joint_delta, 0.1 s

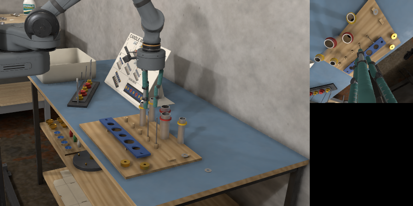R joints 69 -50 40 110 -9 35 -26, 456 -264 165, 1 0 -100, -4 -100 0, 30. Torso joints 867. Base. Camera -215 -1425 693, 48 80 -37, 87 -50 5

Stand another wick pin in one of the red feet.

R501498526501509470508491
